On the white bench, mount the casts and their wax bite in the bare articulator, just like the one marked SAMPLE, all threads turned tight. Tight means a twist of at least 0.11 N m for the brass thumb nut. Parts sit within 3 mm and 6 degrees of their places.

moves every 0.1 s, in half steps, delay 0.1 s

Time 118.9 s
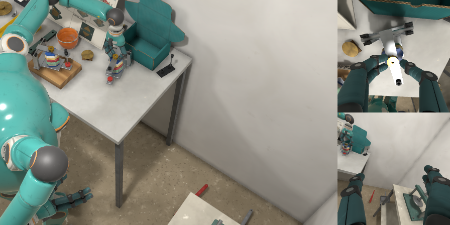C555 R456818396573508568561449440126t500425646i512574647m488574647e448751380 L474876582499600499584500446021t500519646i512481647m488481647e404816609

Lt500494500i500505500m500505500
Lt500498499i500501500m500501500
Lt500488495i500509497m500509497
Lt500477489i500518493m500517493
Lt500470483i500524489m500522489
L500502500500502500500t500472484m500522490
L500506500500510500500t500472484m500522490
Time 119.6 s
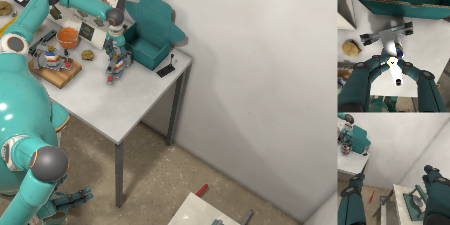C555 R456818396573508568562449440126t500425646i512574647m488574647e448751380 L474876582499600499584500446015t500515645i512483647m488484646e405816609

L500510500500524500500t500473485i500524489e502498501
L498510499502542501500e502498501
L498510499502558501500e500500500
L497508501499566502500
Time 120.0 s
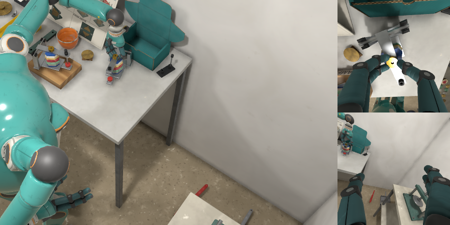C555 R456818396573508568562449440126t500425646i512574647m488574647e448751380 L474877582499600500570500429014t500515645i512483646m488484646e405816609

L497508501499564502500
L497510501499552502500
L497508501500538500500
L499508502500522500500
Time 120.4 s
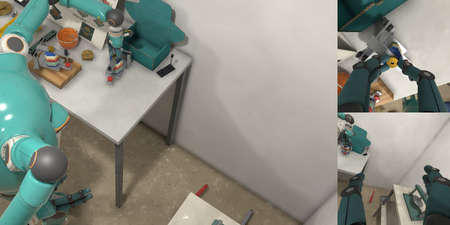C555 R456818396573508568562449440126t500425646i512574647m488574647e448751380 L474877582499600500535500406014t500515645i512484646m488484646e405816609

hold
hold
L499508502499538502500
L498508499501572503500
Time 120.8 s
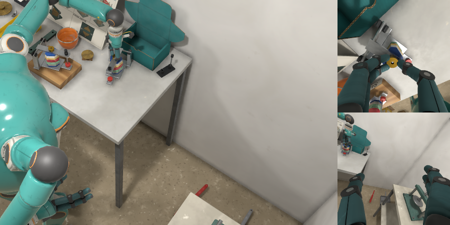C555 R456818396573508568562449440126t500425646i512574647m488574647e448751380 L474877582499600500526500403014t500516645i512484646m488484646e405816609

L497508501500566500500
L499508502500542500500
L499508502500520500500
hold
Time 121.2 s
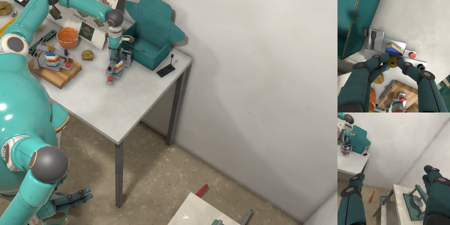C555 R456818396573508568561449440126t500425646i512574647m488574647e448751380 L473877582499600501486501401014t500516645i512484646m488484646e405816609

hold
L500508500499526502500
L500508500499550502500
L499508502499548502500
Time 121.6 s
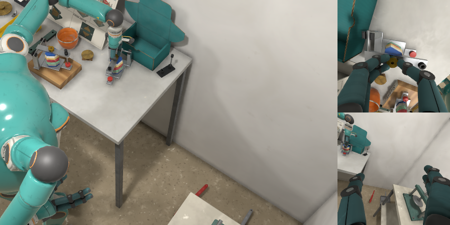C555 R456818396573508568561449440126t500425646i512574647m488574647e448751380 L473877582499600501473501404014t500515645i512484646m488484646e405817609

L499508502500534500500
L500508500500518500500
hold
hold
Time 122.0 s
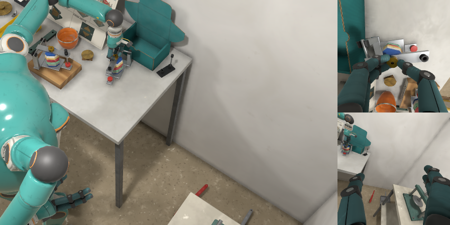C555 R456818396573508568561449440126t500425646i512574647m488574647e448751380 L473877582500600501454501411014t500515645i512484646m488484646e404817609

L500508500499526502500
L499508502499548502500
L500508500500538500500
hold
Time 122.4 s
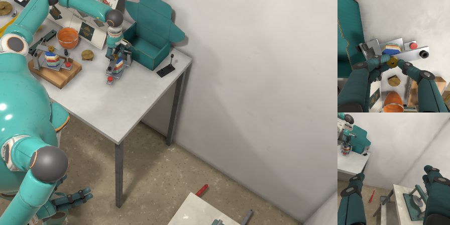C555 R456818396573508568561449440126t500425646i512574647m488574647e448751380 L473877582499600501437500422014t500516645i512484646m488484646e404817609

hold
Lt500479490i500517493m500517493
L501504503t500493497i500506498m500506498
L501502503t500501500i500499500m500499500
L500498500t500502500i500498500m500498500
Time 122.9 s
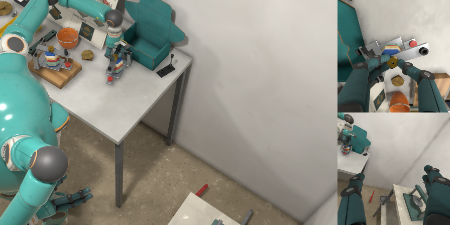C555 R456818396573508568561449440126t500425646i512574647m488574647e448751380 L473877582500600501435501424016t500517645i512484646m488484646e404817609

L500484500t500502500i500497500m500496500
L500468500t500503500i500496500m500496500
L500460500t500511500i500490500m500490500
L500466500
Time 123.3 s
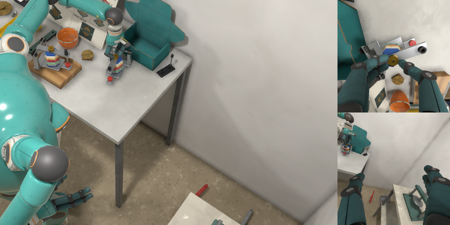C555 R456818396573508568561448440126t500425646i512574647m488574647e448751380 L473872582500600501435501424023t500520645i512480646m488480646e404815609

L500480500
hold
hold
hold
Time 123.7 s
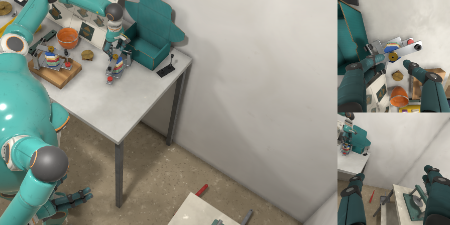C555 R456818396573508568561449440126t500425646i512574647m488574647e448751380 L473868582500600501435501424041t500530645i512471646m488472646e404814609

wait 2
B504500501
B516499502
B529497502
B535496503
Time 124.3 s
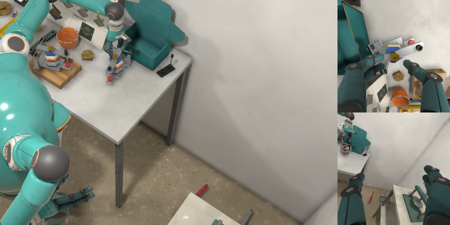C555 R461818398573508568561448440126t500425646i512574647m488574647e454751381 L478868584500600501435501424041t500530645i512471646m488472646e409814610

B528497502
B513499501
hold
hold
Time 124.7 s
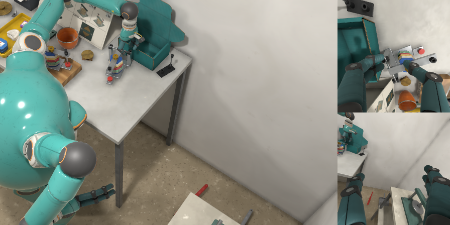C555 R471818400572508569562449441126t500425646i512574647m488574647e462751384 L486869586499600501435500424041t500530645i512471646m488472646e417814612

hold
hold
hold
hold
